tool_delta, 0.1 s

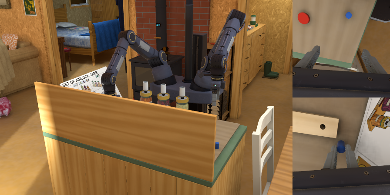R -237 736 1701, 0 100 0, -96 0 29, 18. L 368 622 1582, 0 100 0, 37 0 93, 92. Base. Camera 783, -1 35 94, 100 3 0

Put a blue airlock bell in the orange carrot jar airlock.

R499499466500500500482
